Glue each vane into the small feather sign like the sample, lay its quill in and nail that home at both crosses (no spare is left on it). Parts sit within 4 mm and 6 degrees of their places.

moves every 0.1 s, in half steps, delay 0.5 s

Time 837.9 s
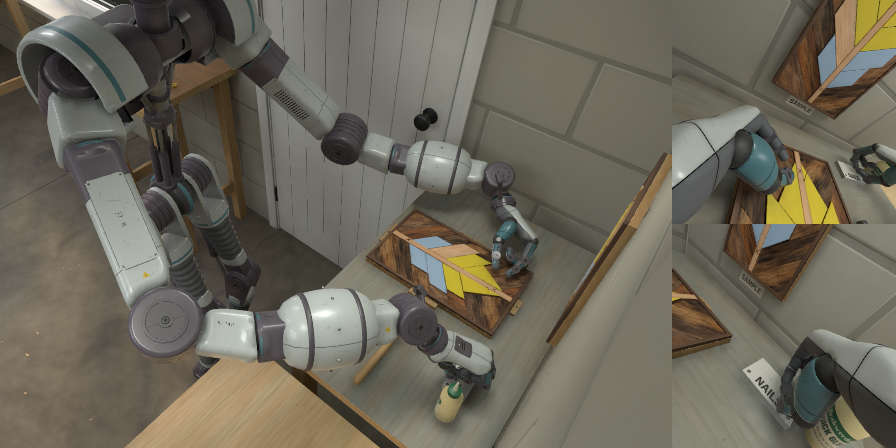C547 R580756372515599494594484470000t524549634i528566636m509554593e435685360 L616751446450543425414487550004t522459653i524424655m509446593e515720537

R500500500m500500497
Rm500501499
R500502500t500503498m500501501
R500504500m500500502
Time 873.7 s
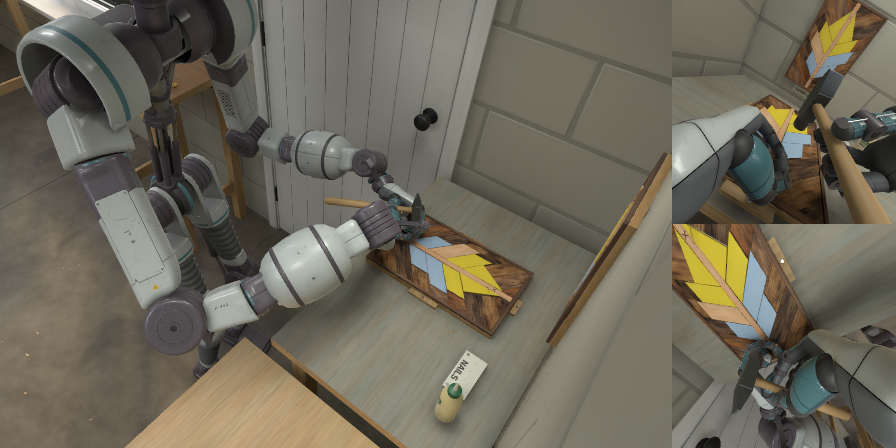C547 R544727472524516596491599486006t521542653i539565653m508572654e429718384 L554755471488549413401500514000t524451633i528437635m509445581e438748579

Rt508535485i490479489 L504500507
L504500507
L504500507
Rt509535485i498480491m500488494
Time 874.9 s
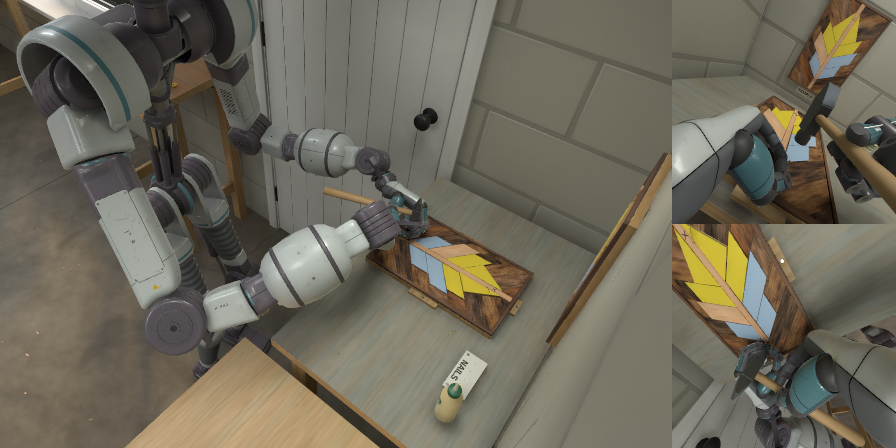C547 R544727472524516596491599486006t523543653i532569654m509569653e429718384 L557755474488548413401499514000t524451633i528437635m509445581e440747581

R437504435502500499500t505534485m500490495 L501456475504502499500
R433502430 L506456444508506498500
R433504430 L510466414510510497500
R437506429 L511472397512510497500t500496498
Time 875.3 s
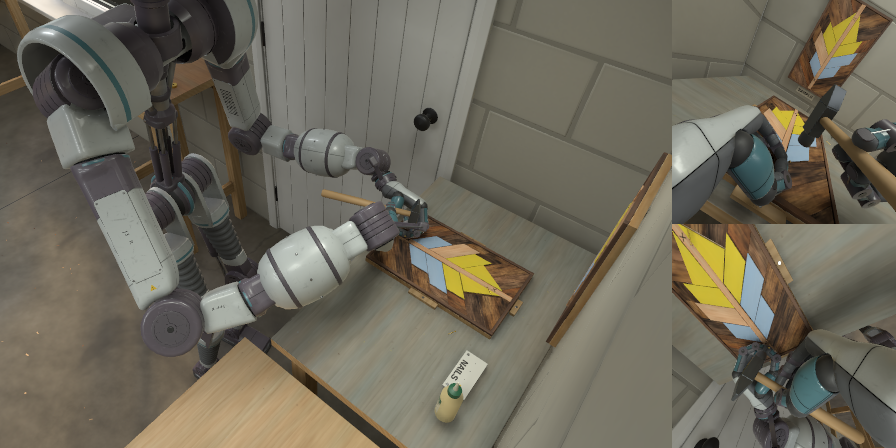C547 R540728469524516596491599485006t523543653i532569654m508570653e425718382 L557755474488548413401499514000t524451633i528437635m509445581e440747581

R437506429 L512476392513512496500
R436504431 L512482392513512496500e583492450
R439502437 L512490394512510497500e584486452
R452504452 L511504397512510497500
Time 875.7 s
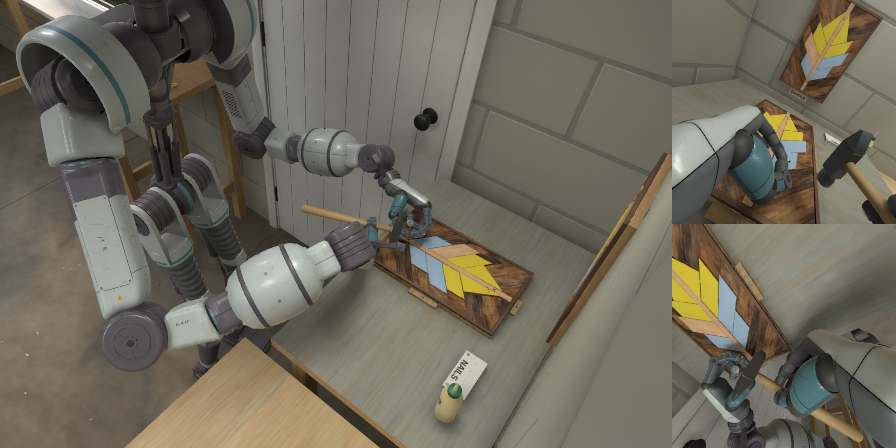C547 R527728454524516596491599486006t522543653i532569654m509570653e408716373 L558747463485552416402500518000t524451633i528437635m509445581e448749573

R467500466t504534486 L510512395513512494500e570482442
R484502480 L510526395513512494500e576476452
L512536400513510496500e571474450
L511542403512510497500e571468452
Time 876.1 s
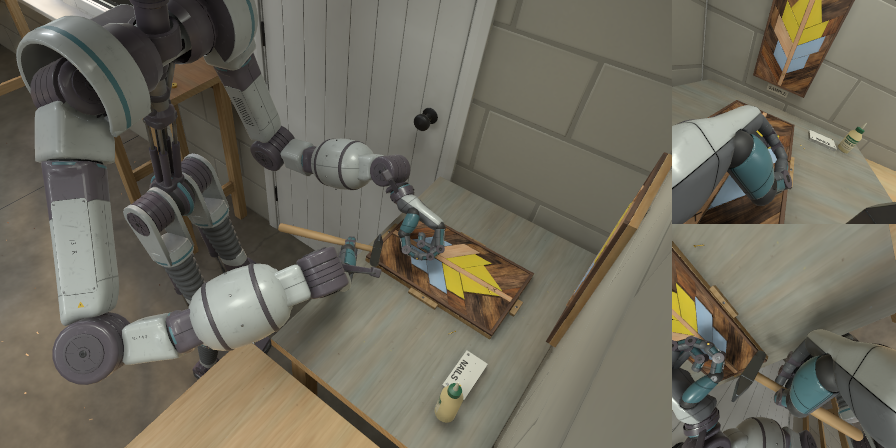C547 R513730439524516596491599486006t522543653i532569654m509570653e391712365 L561744440479560423404500526000t524451633i528437635m509445581e465747561

R501498502 L511542405511510495500e566466449
L509540418509510495500e565464458
L505536434508508498500e549470462
L505528461506504498500e527482473
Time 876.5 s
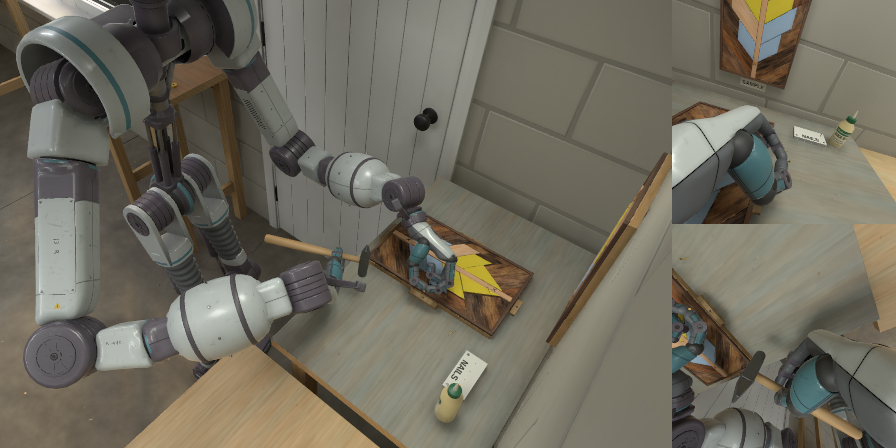C547 R509730434524515596491599486006t522543653i532569654m509570653e386710363 L563749417475568431406500535000t524451633i528437635m509445581e480743549

L503520480e508494485
L499520496e504498501
L500516500e507496508
Rt503533486 Le506496507
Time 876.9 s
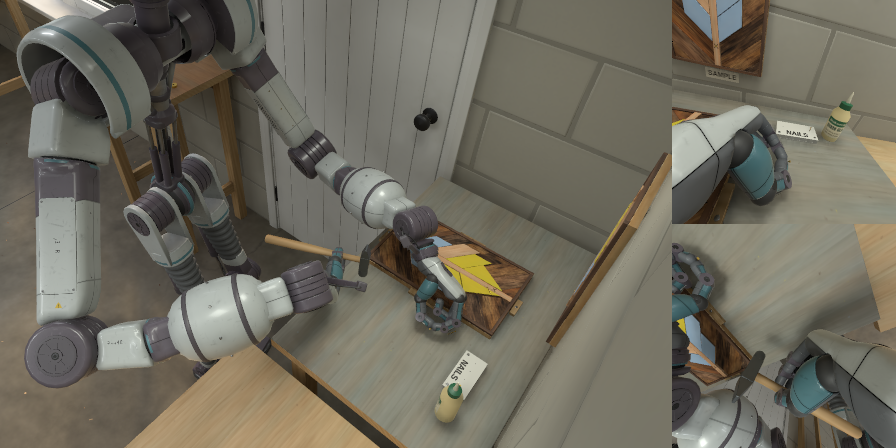C547 R509730435524515596491599486006t522543653i532569654m509570653e386710363 L565758400471573439409499542000t524451633i528437635m509445581e494735539

L500504500
hold
hold
hold
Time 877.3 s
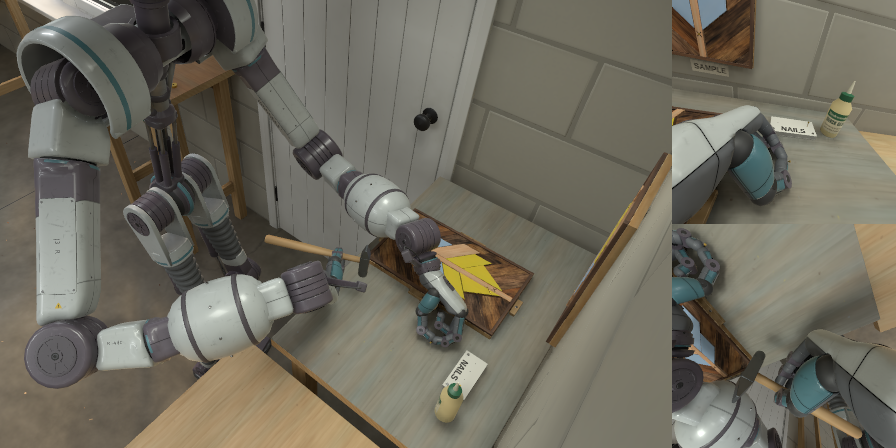C547 R509730435524515596491599486006t522543653i532569654m509570653e386710363 L565762397471574440409499542000t524451633i528437635m509445581e496734538

hold
Lt500498499i500501500
Lt501500500i500501500
Lt500501500i500499500
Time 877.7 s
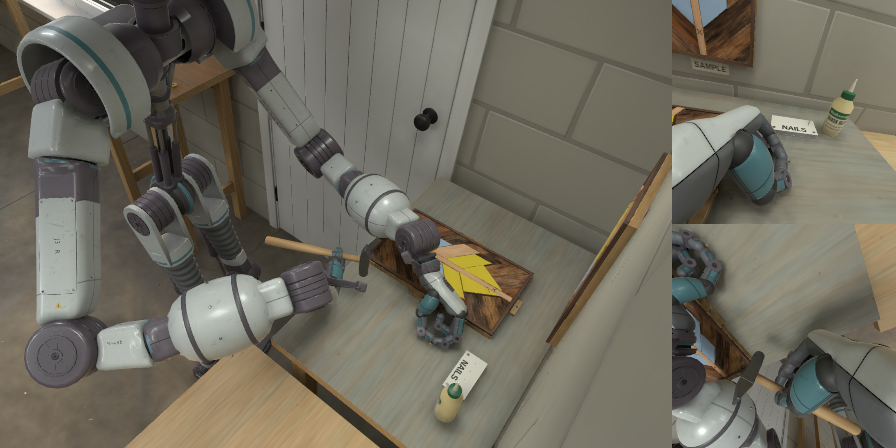C547 R509730435524515596491599486006t521543653i532569654m510571653e386710363 L565763397471574439409499542000t524451633i528437635m509445581e496734538

Lt500501500
Lt500502500i500498500
Lt500502500i500498500m500500501
Lt500505500i499493500m500501506
Lt500508500i498490500m500500507
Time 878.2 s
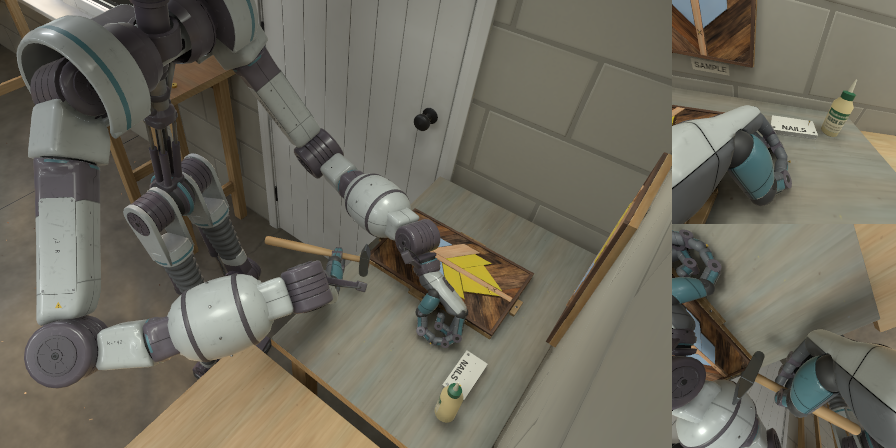C547 R509730435524515596491599486006t521543653i532569654m510571653e386710363 L565763397471574439409499542000t524451633i528437635m509445581e496734538

Li498491501m500500507
Lm500500503
Lt501500500i500498500m500500503
Lt500499500m500500503
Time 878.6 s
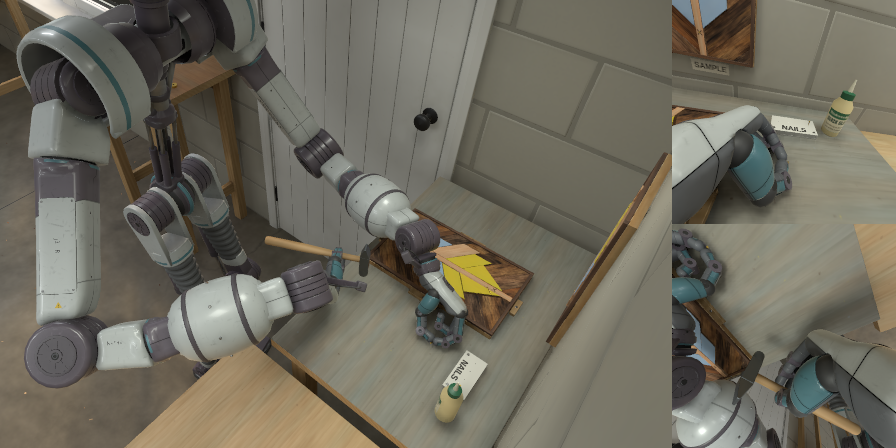C547 R509730435524515596491599486006t521543653i532569654m510571653e386710363 L565763397471574439409499542000t524453633i528434635m509445582e496734538

L500494500497500503500
L501486502492500509500
L503474503486498515500
L503466503480498518500
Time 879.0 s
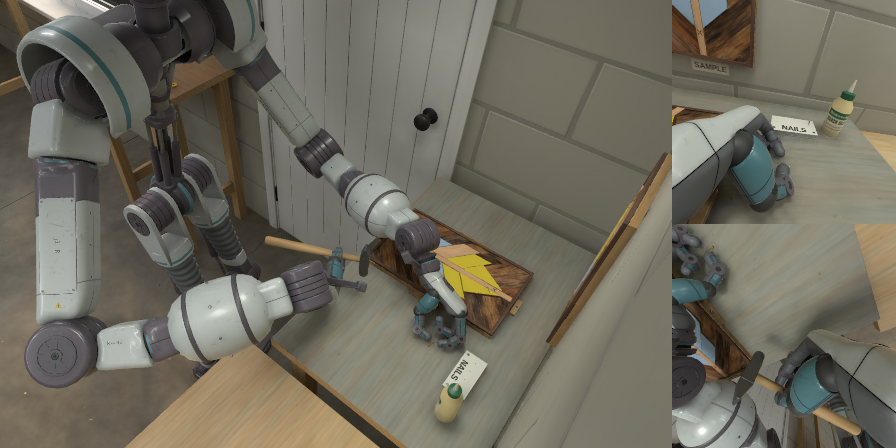C547 R509730435524515596491599486006t521543653i532569654m510571653e386710363 L565763397471574439409499542005t524460633i526424636m509446590e496734538

L501464504479498521500
L501464502479498521500
L501468502480500518500
L502476501486500515500
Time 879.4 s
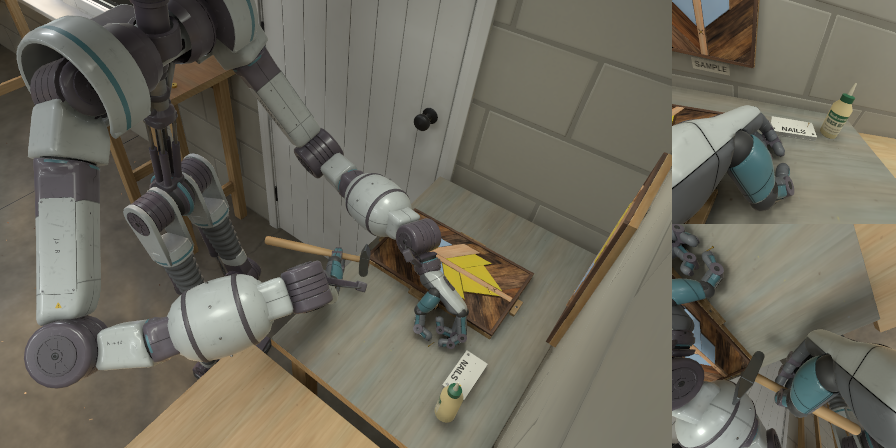C547 R509730435524515596491599486006t521543653i532569654m510571653e386710363 L565760397468571437409497542004t524459633i527424635m509446592e496734539

L501486502490500509500
hold
hold
hold
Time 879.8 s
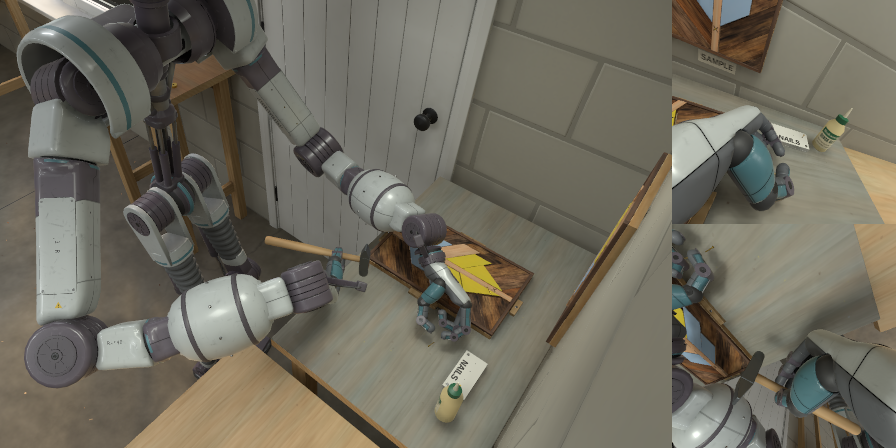C547 R509730435524515596491599486006t521543653i532569654m510571653e386710363 L565752397460555426410491542004t524459633i527424635m509446592e496734541

Lt500501501i499498502
Lt501509509i497488512
Rt502533486 Lt500529519i495468519
Lt499541518i496456514
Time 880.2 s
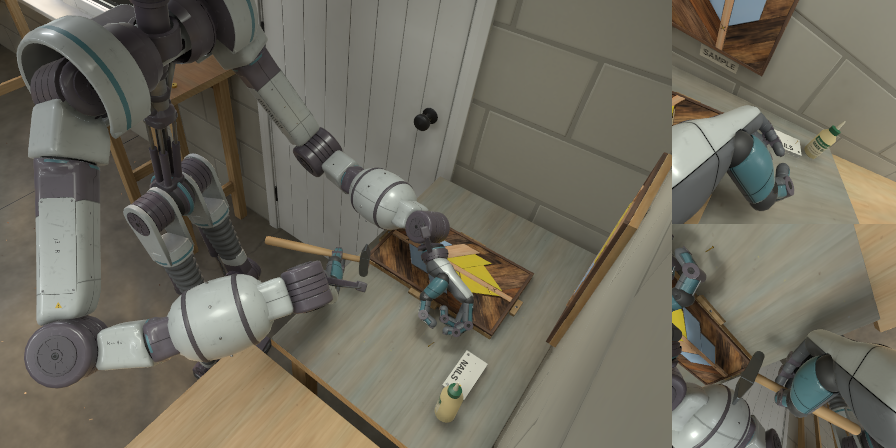C547 R509730435524515596491599486006t521543653i532569654m510571653e386710363 L565749397458548423410488542004t524459633i527424635m509446592e496734541

Lt499539509i499464504
Lt498525500i500484499
Lt498513497i500494498
Li500497499
hold
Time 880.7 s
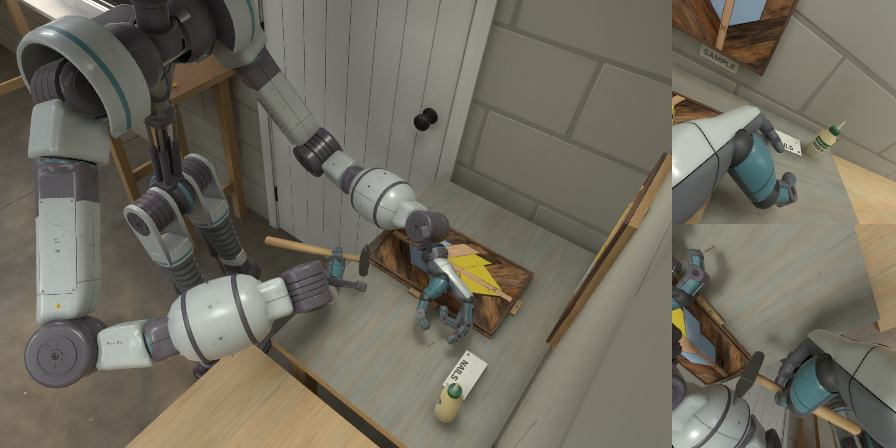C547 R509730435524515596491599486006t520543653i532568654m510571654e386710363 L565749397458548423410488542049t524487652i521390655m509446592e496734541

hold
hold
hold
hold
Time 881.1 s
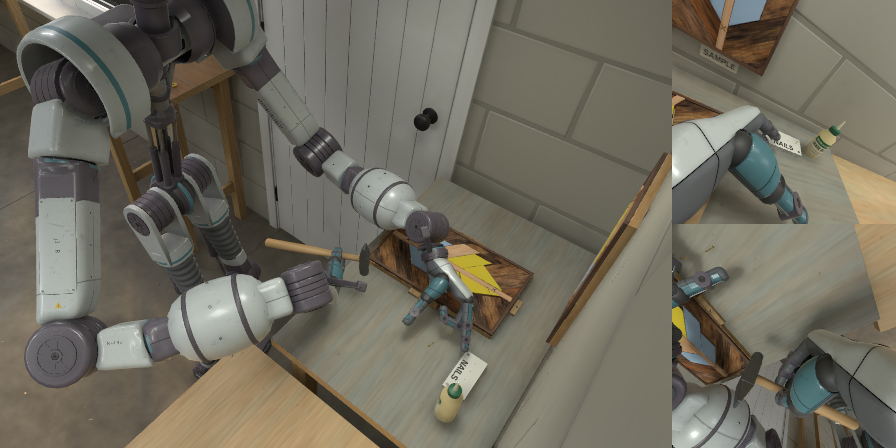C547 R509730435524515596491599486006t520544653i532568654m510572654e386710363 L565749397458548423410488542084t522513652i521372653m509446592e496734541

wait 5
L503502495t500493502i500501501
L505502490t500490502i500504502
L506502486t500487501i500507502
L506504486t500488500i500509501
L507502488t500490500i500510501
L507502489t500490500i500510500
L507502488t500490500i500510500e513490494
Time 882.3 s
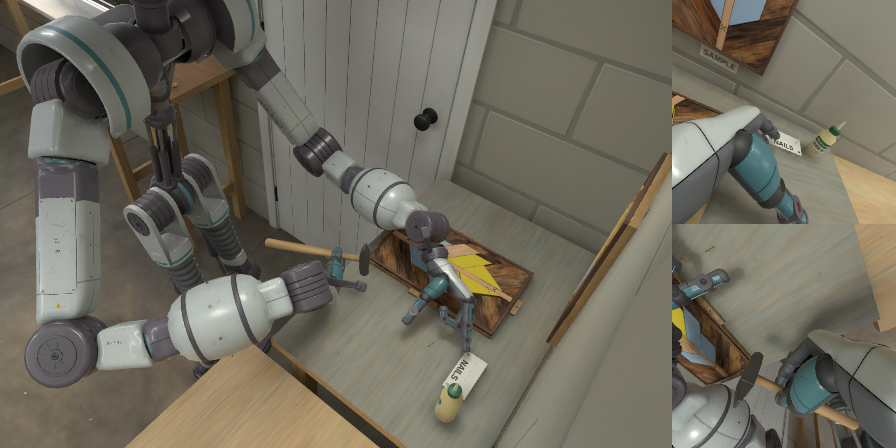C547 R509730435524516596491599486006t520544653i532568654m510572654e386710363 L566749397458548423410488542082t521510653i521371653m509446592e496734540

Rt504532487i498480491m498487494 L507504488t500489500i500510500e518488499
L507504489t500489500i500510500e521486500
L507504489t500490500i500511500e519488501
Rt504533486i495483492 L507502488t500492500i500511500e513490494
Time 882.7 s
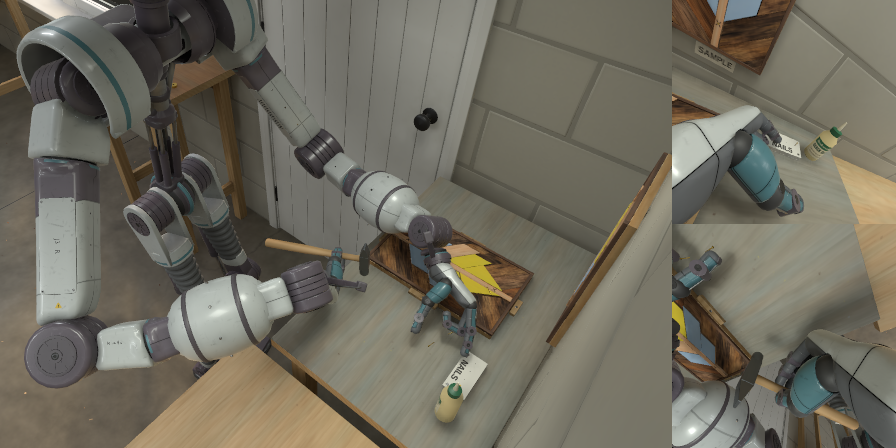C547 R509730435524515596491599486006t520544653i532568654m510572654e386710363 L567750394457548423410488542060t522495653i522384655m509446592e497733537

L505506488t500492500i500511500e507494489
L504502486t500492500i501510500
Rt506533486i497481491 L506500486t500491500i501510500
L507504488t500490500i501511500
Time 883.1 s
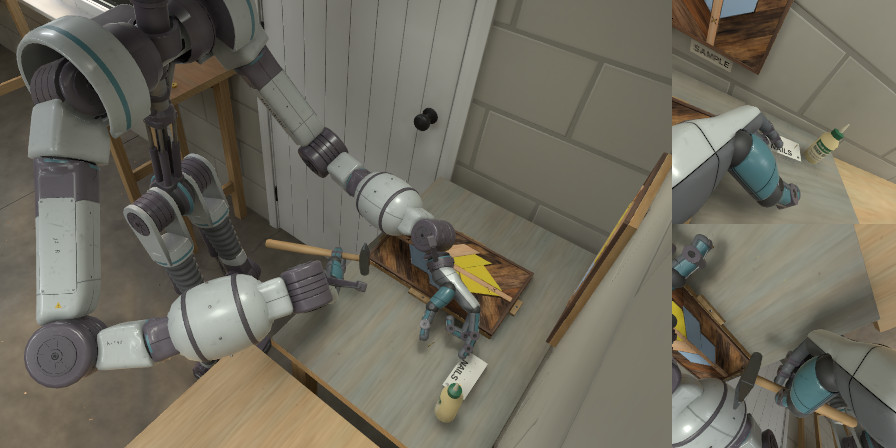C547 R509730435524515596491599486006t520543653i535567654m509572654e386710363 L569751391457548423410488542040t522482653i522397655m509446592e501730537

L507504489t500490500i501511500
L507504489t500500499i500502500
L507502488t500496499i501506499m500500498
L505502488t500498500i501503500m500500501
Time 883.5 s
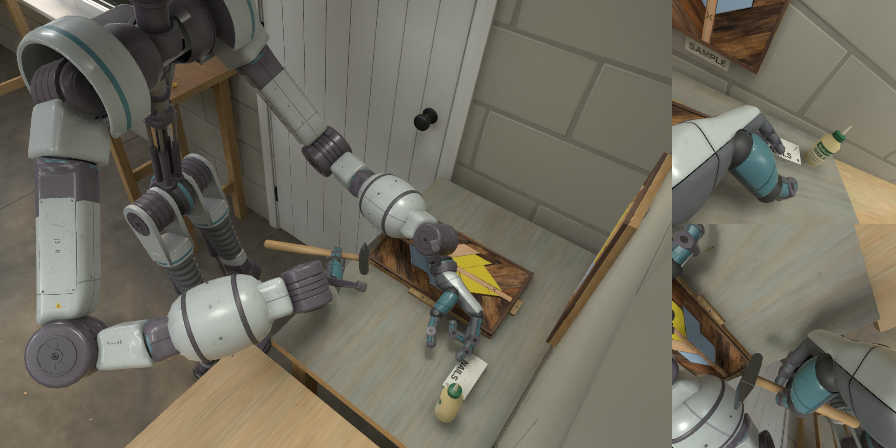C547 R509730435524515596491599486006t519543653i532568654m508572654e386710363 L570751388457548423410488542023t521472653i522410655m509446592e503729534

L507502488i501504500m500500501
L507504488t500497500i500502500
L507504488i500503499m500500499
L507504488t500499500i499500500m499500500
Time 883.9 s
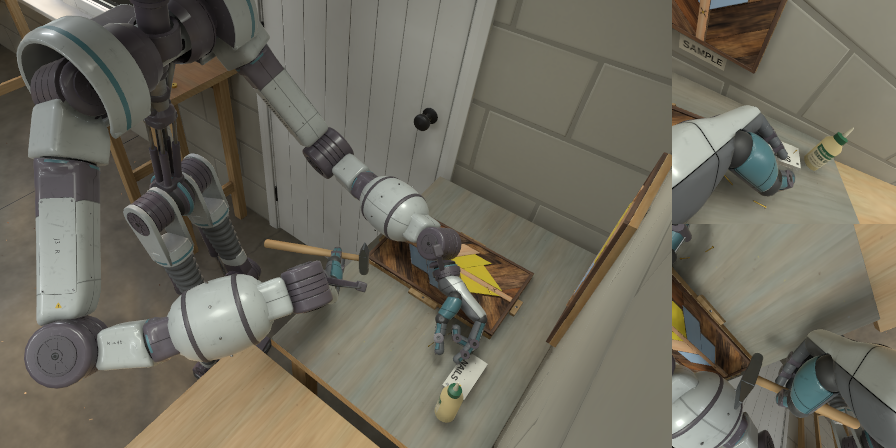C547 R509730435524516596491599486006t519543653i531568654m508572654e386710363 L572752386457548423410488542011t521464653i523420655m509446592e504728531

L507502488i500501500m499500500
L507502488t500496499i500503499m500500498
L507504488t500499500i500499500m501500500
L505502488t500498500i500501500
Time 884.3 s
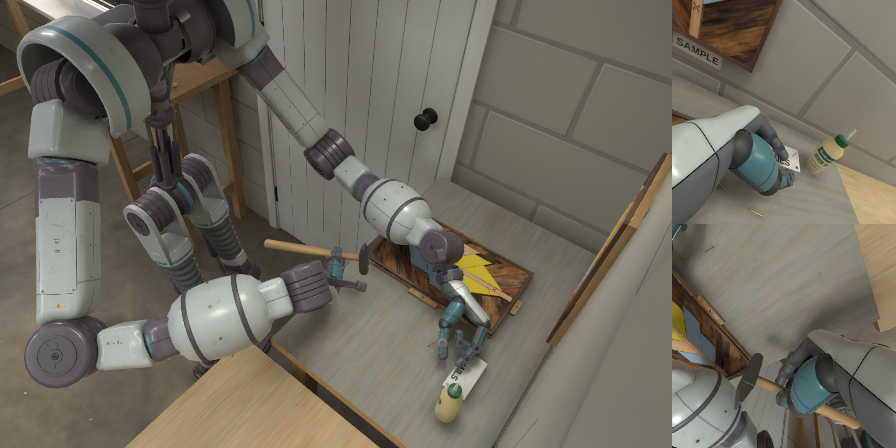C547 R509730435524516596491599486006t519543653i531568654m508572654e386710363 L573753383457548423410488543005t522461653i524425655m509446593e504727528

L505502488t500496499i500503499m500500498
L507504489m500501496
L507504489t500502501i500497501m500500501
L507504488
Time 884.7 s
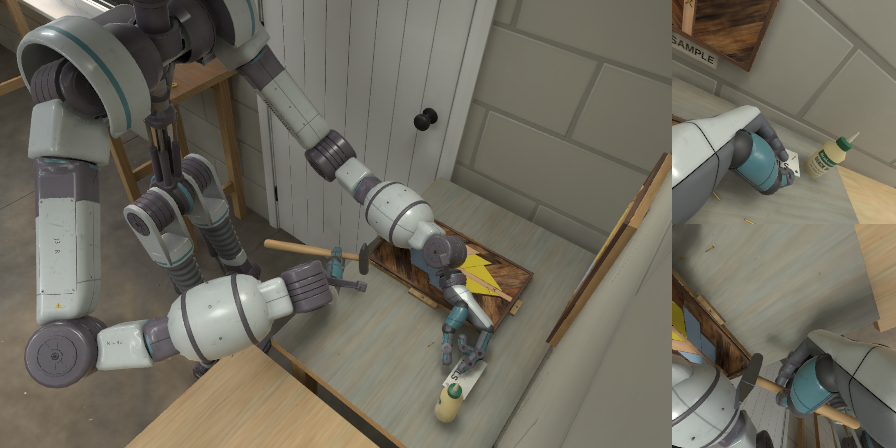C547 R509730435524516596491599486006t519543653i531568654m508572654e386710363 L574754381457548423410488542002t522458653i524427654m508446592e505725525

L506502486
L507502488t500501500
L505502490
L505502494
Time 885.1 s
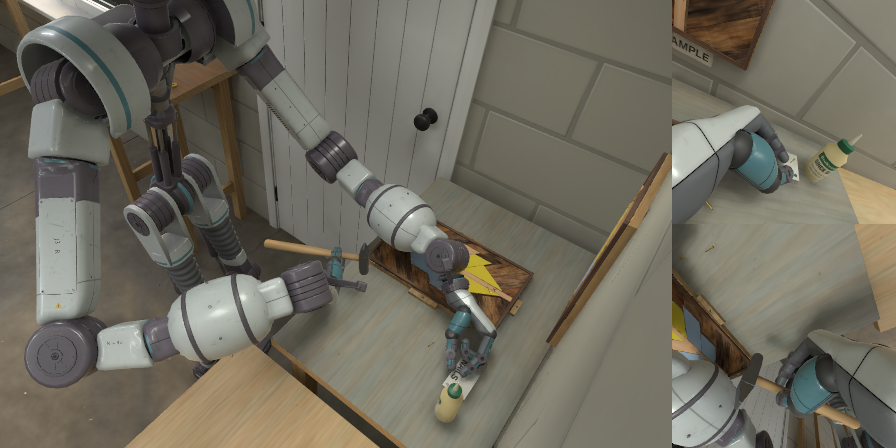C547 R509730435524516596491599486006t519543653i531568654m508572654e386710363 L576755378457548423410488543000t522455652i524429653m509446589e506724522

hold
hold
hold
L496500493500498500500
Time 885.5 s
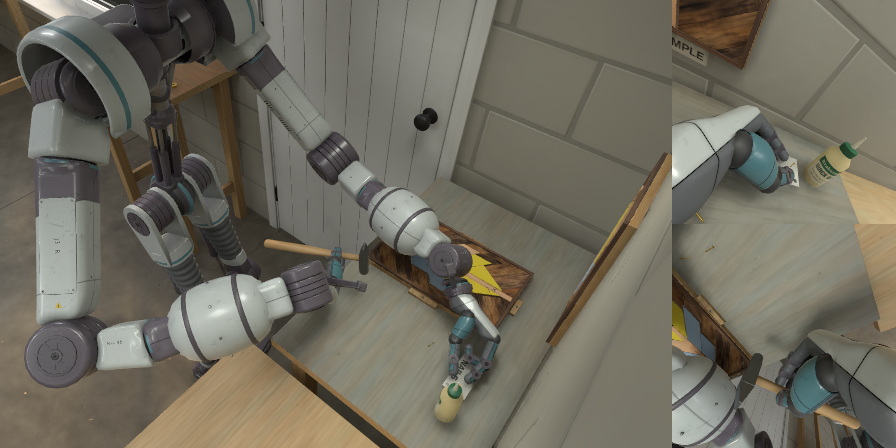C547 R509730435524516596491599486006t519543653i531568654m508572654e386710363 L577755375457548423410488543003t522459653i524425655m509446593e507722518

L494502487
L492504486
L494504485
L494502487
Rt507533487 L495504491i499500500
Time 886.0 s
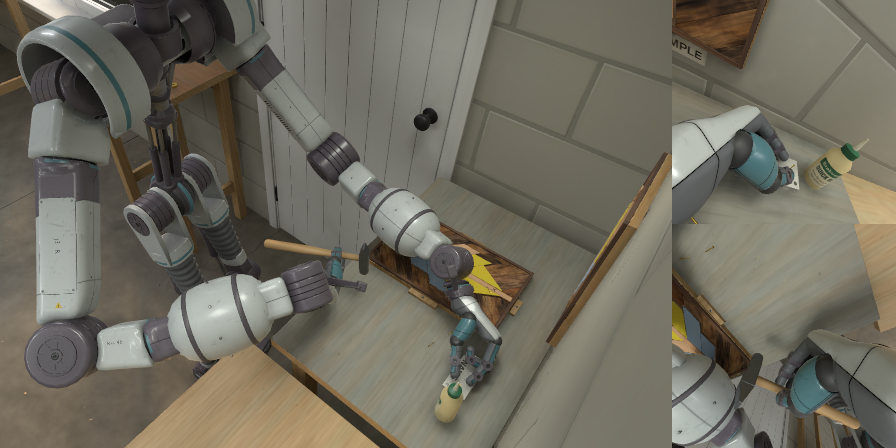C547 R509730435524515596491599486006t519543653i531568654m508572654e386710363 L578755375458548423410488542003t522459653i524425655m509446593e506722518

L496504495
L496504495
L496504495
hold
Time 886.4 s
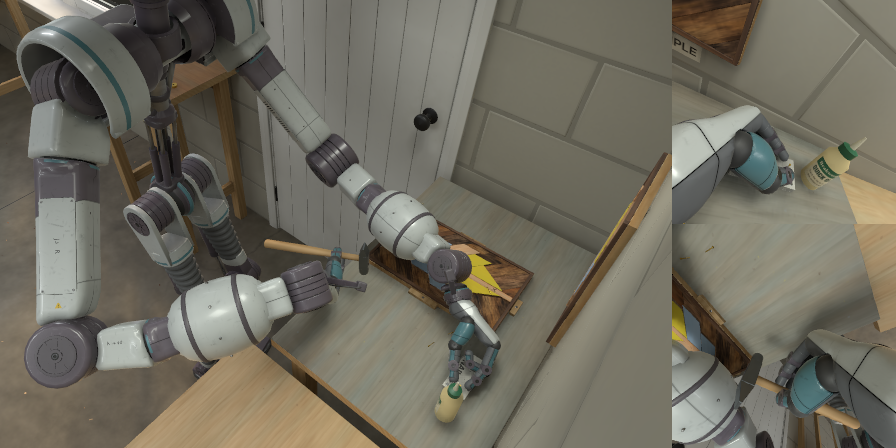C547 R509730435524516596491599486006t519543653i531568654m508572654e386710363 L576756372458548423410488542003t522459653i524425655m509446593e506722515

Li499498500
hold
hold
Li499497501
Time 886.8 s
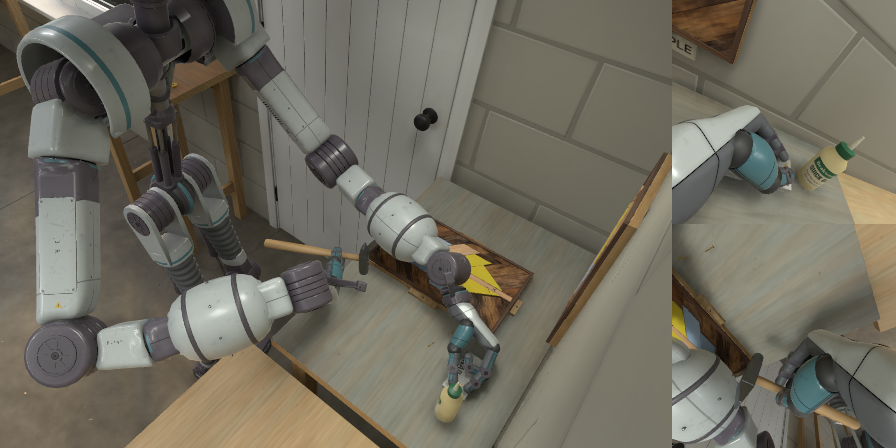C547 R509730435524516596491599486006t519544653i531568654m508572654e386710363 L576756370458548423410488541003t522459653i524426655m509446593e506722514

hold
L497504497504500499500
L496504495508500498500i499497501
L496506495510500497500
L494506495510500497500i499496501
hold
Li499496501
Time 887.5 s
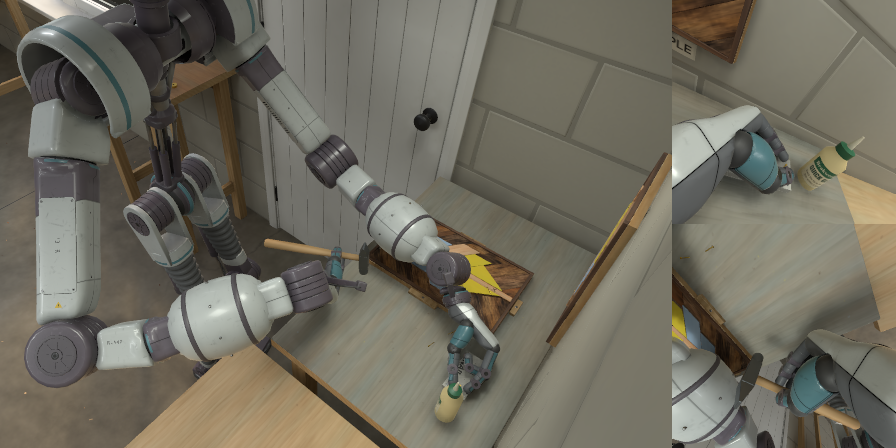C547 R509730435524516596491599486006t519544653i531568654m508572654e386710363 L576756370459549423410488541003t522459653i524426654m509446593e506722514

Li499496501
hold
L498510499500502500500
Rt508532486m499486493 L498510499494502500500
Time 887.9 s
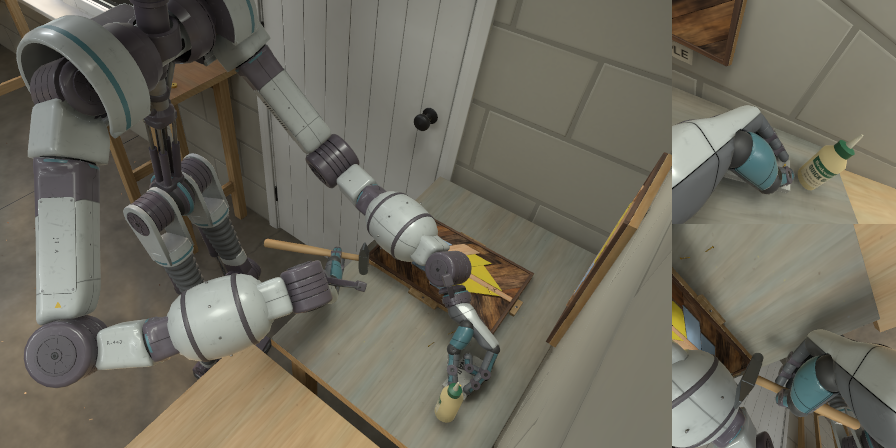C547 R509730435524516596491599486006t519544653i531568654m508572654e386710363 L575756370460553425409488540003t522459653i524426655m509446593e506721514

L498512501485500500500i499495501
L499512502482500501500
L499512502482500501500
L500510500488500502500
Lt499500500
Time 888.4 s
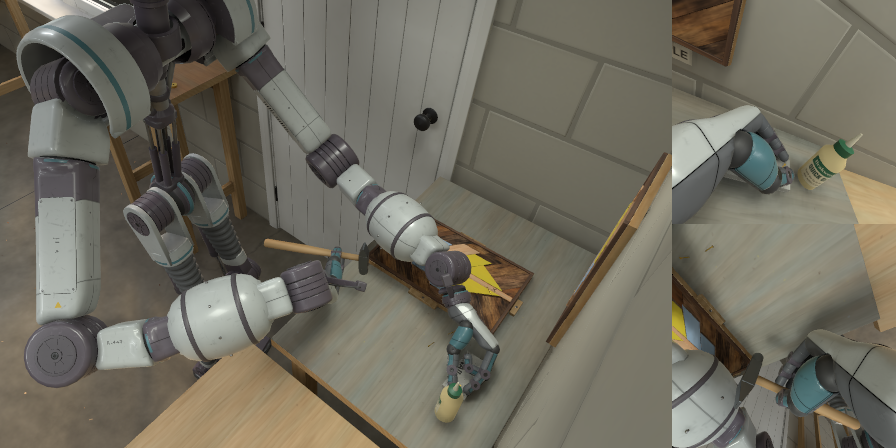C547 R509730435524516596491599486006t519544653i531568654m508572654e386710363 L575756370460552424409490541003t522459653i524425655m509446593e506721514

L499506498500500500500t498500500
Li499497501
Lt498500500
L498506501i499498501
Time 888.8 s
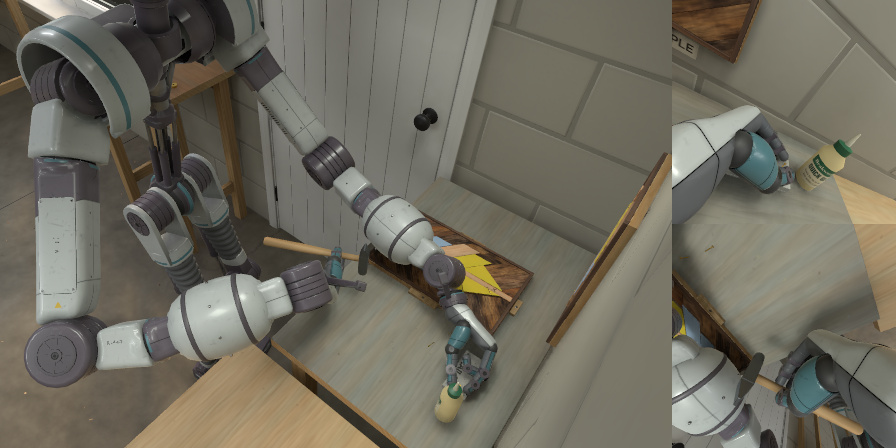C547 R509730435524516596491599486006t520544653i531569654m508571654e386710363 L575756370460542419409495542004t523459653i524424655m509446593e503724515

L499506502t499498500i500502500
Lt499495500i501507500
Lt499495500i501509499
Lt499494499i501509499
Lt499494499i501507499
Lt498495500i500502500
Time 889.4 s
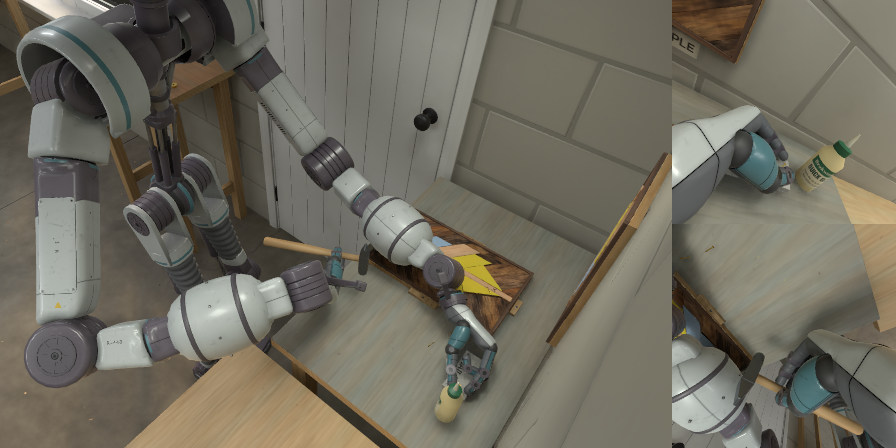C547 R509730435524516596491599486006t520544653i531569654m508571654e386710363 L575756370460542418409495542004t522459653i523423656m509446593e503724515

L500504500t498499499i500503499
Lt498496498i501506498m500500498
Lt498495498i501507498m500501496
Lt499494498i501507498
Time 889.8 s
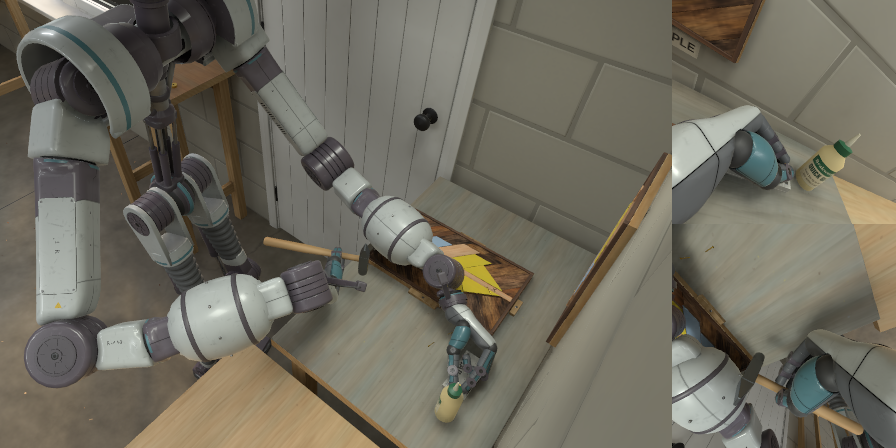C547 R509730435524516596491599486006t520544653i531569654m508571654e386710363 L575756370460542418409495542000t523454653i525432656m509446593e503724515

Lm500500496
Lm500500496
Lm500500496
Rt506532487m500487494
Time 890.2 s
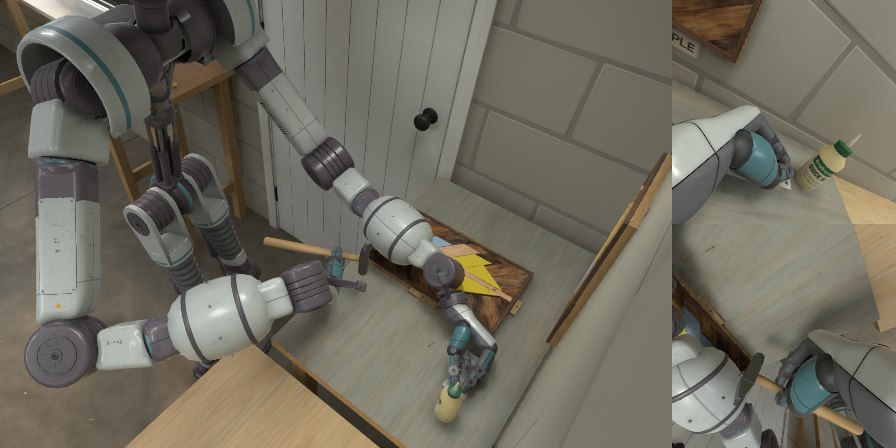C547 R509730435524515596491599486006t520544653i531569654m508571654e386710363 L575756370460542418409495542000t523453653i525434655m509446591e503724515

Lm500500496
hold
L499502502
L499498502m500499498
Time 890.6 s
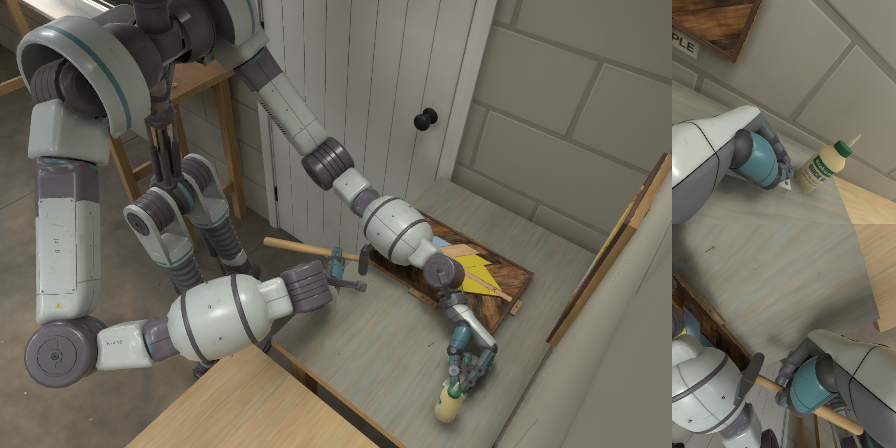C547 R509730435524515596491599486006t520544653i531569654m508571654e386710363 L575756370460542419409495542000t523453653i525434655m509446586e503724515

L501494502
L501492502
L501488502
L501488502
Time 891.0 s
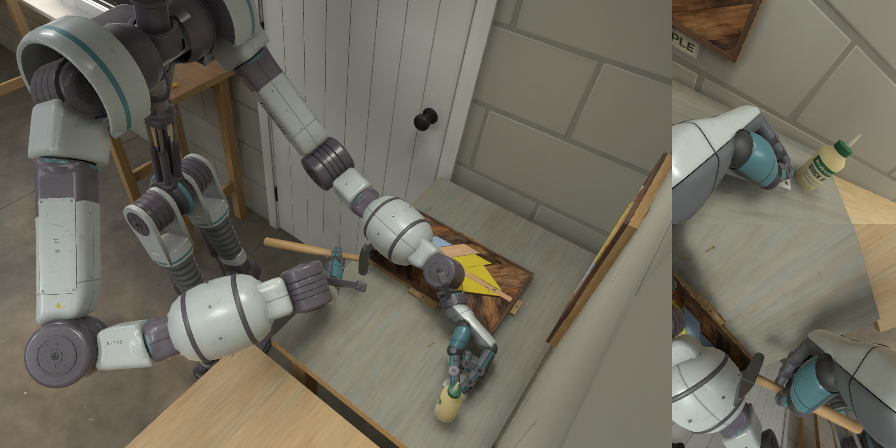C547 R509730435524515596491599486006t520544653i531569654m508571654e386710363 L575756370460542419409495542000t523453653i525434655m509446582e503724515

L501490502
L498490501t500497499i500502499
Li500503499
Li501504499
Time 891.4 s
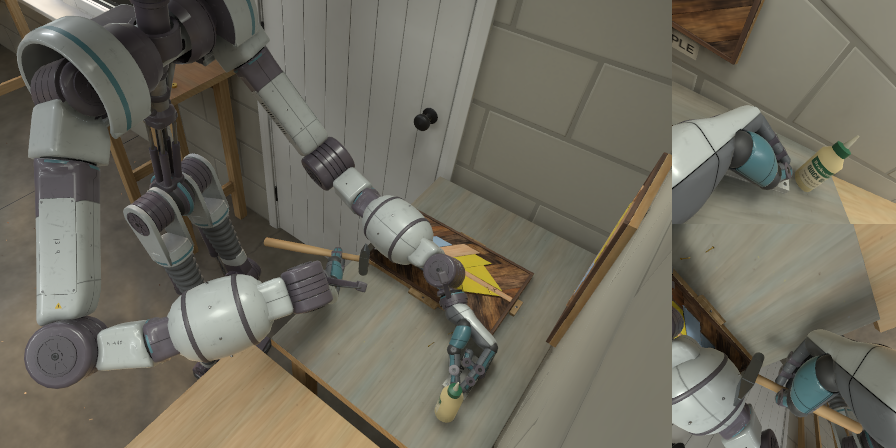C547 R509730435524515596491599486006t520544653i531569654m508571654e386710363 L575754370460542418409495542000t522451652i525436654m509445581e503724515

L500500500
hold
Lt501496499
Lt501498500i500502499
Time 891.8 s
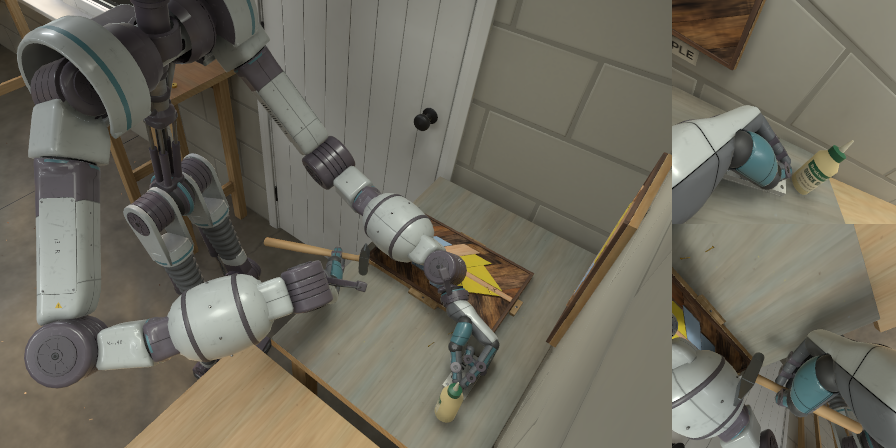C547 R509730435524515596491599486006t520544653i531569654m508571654e386710363 L575752370460542419409495542000t521451652i525436655m509445581e504724516

L502500508m500500502
L509496522m500500503
L514494533m500500503e511500530
L517494535m500500502e513500530
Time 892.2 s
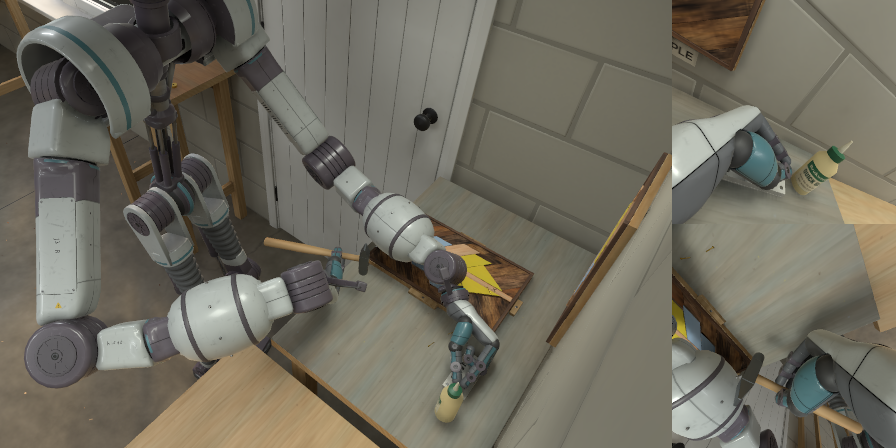C547 R509730435524516596491599486006t520544653i531569654m508571654e386710363 L575752370460542419409495542000t521452653i526436655m509445581e504724516

L512494526
Lt500498499m500501501
L500498500
Lm500500501
hold
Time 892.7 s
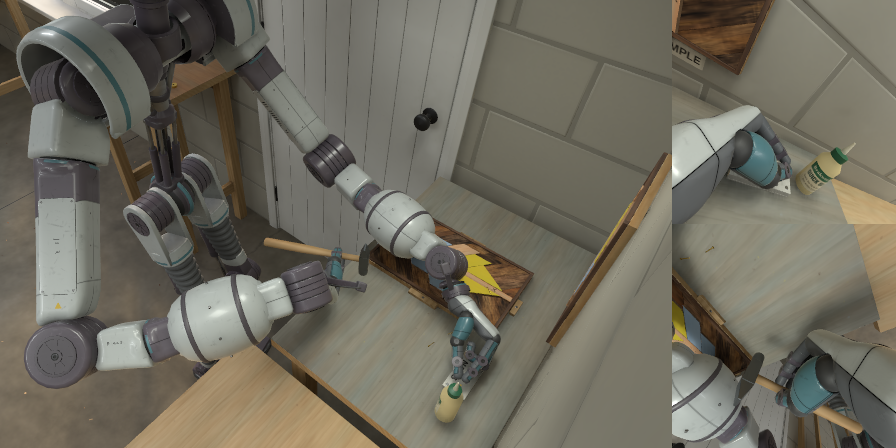C547 R509730435524515596491599486006t520544653i531569654m508571654e386709363 L577751375460542419409495542000t521452653i525435655m509445584e505724521

L500500508
L501498523
L500496534
L499494538
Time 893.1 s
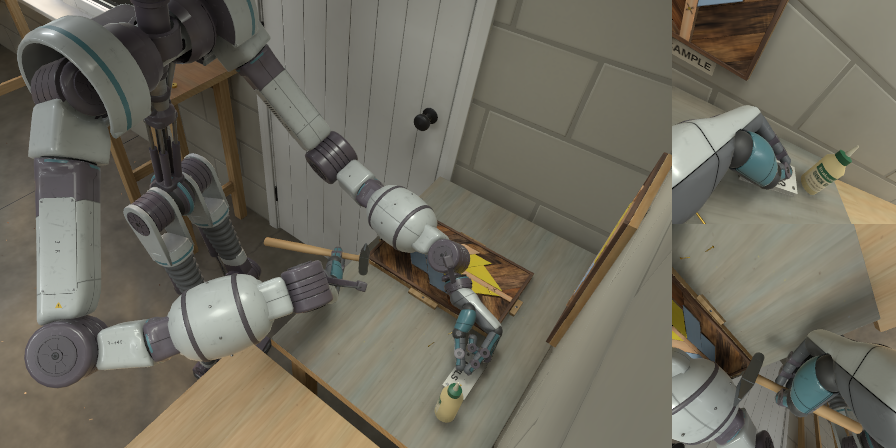C547 R509730435524515596491599486006t520544653i531569654m508571654e386709363 L579751377460542419409495542000t521452653i525435655m509446585e505724522

L496494537
L497496532
L499498523
Ri499481492
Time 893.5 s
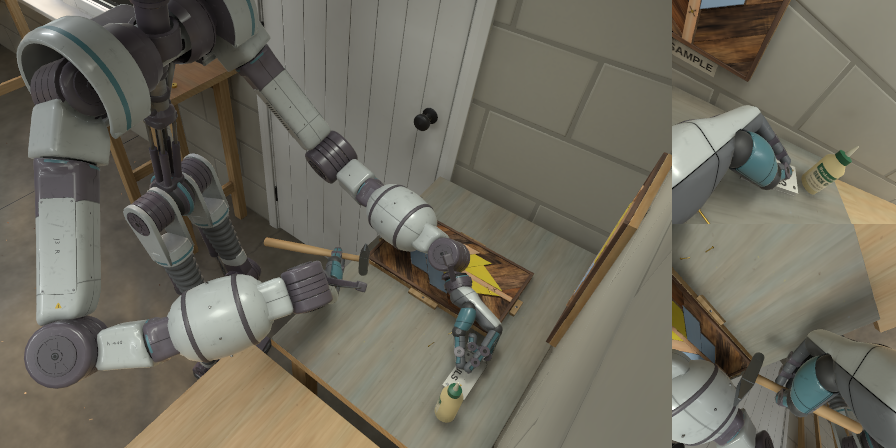C547 R509730435524515596491599486006t520544653i531569654m508571654e386710363 L579751380460542419409495542000t521452653i525435655m509445585e505726526

hold
L500500500
Ri496485494m499485493
L500492500
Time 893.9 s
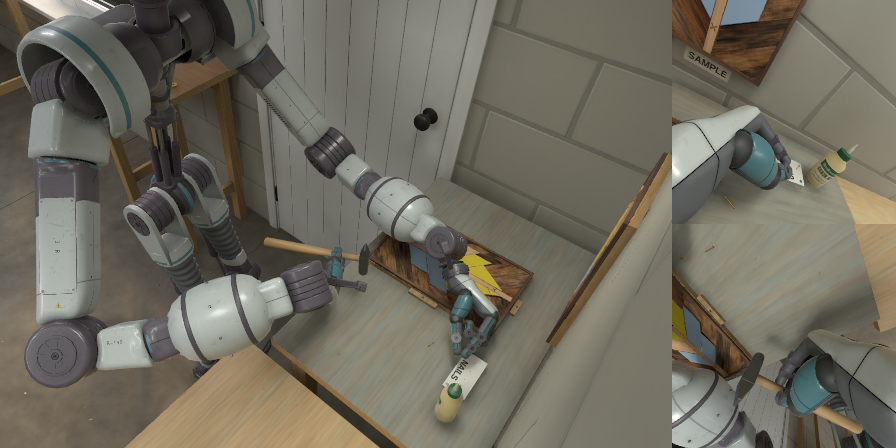C547 R509730435524515596491599486006t520544653i531569654m508571654e386710363 L578750388460542419409495542000t521452653i525435655m509445585e504728532

L500478500
L500470500
Ri496484493m498485492 L500472500
L500482500
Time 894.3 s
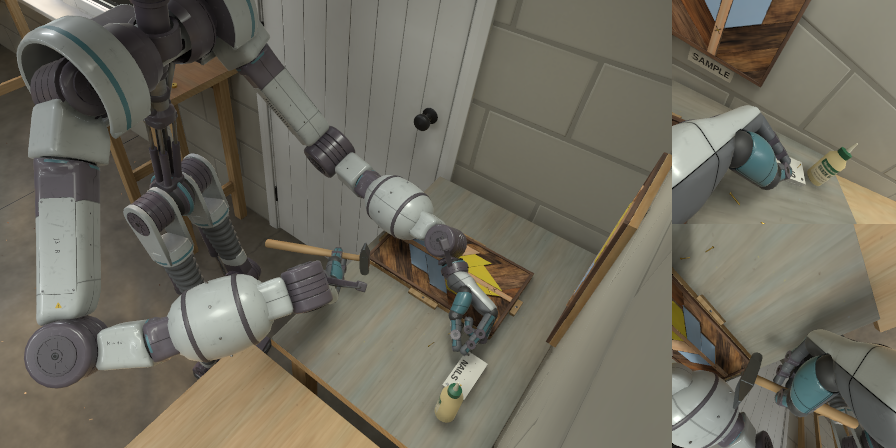C547 R509730435524515596491599486006t521544653i535568654m509572654e386710363 L578749388460542419409495542000t521452653i525435655m509445585e504728533

Lt501499500
Rt505531487i497482492m499486493 L498498501
hold
hold
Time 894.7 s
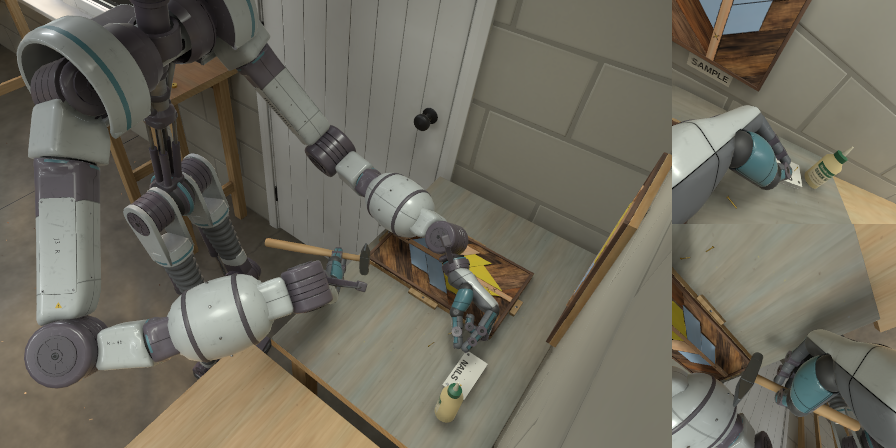C547 R509730435524515596491599486006t521544653i534569654m509572654e386710363 L578745388460542418409495542000t521452653i525435655m509445585e505727533

Ri495485494 Lt501500500i500498501
Lt500512503i498483504m500500501
Lt500530504i497459503m500500504
Ri496483492 Lt500550501i497446498m500500506
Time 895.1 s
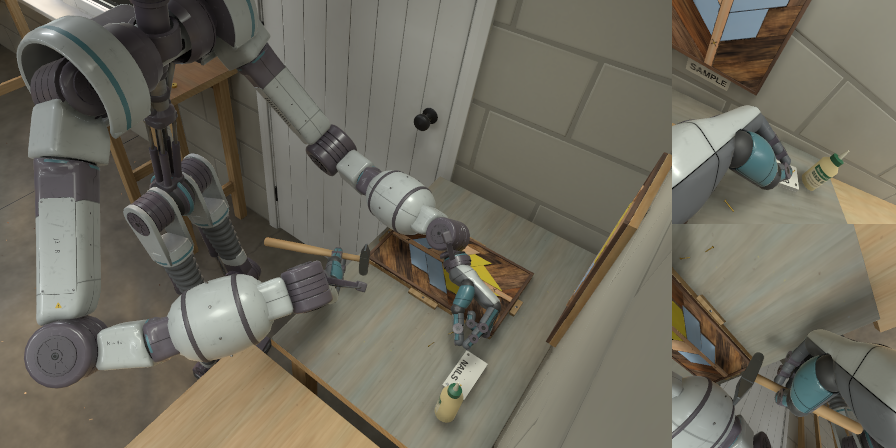C547 R509730435524515596491599486006t521544653i535568654m509572654e386710363 L578743389460542419409495542000t521452653i525435655m509445585e505727534

Lt501541498m500500506
Lt501528496
Lt500516496i500489497
hold
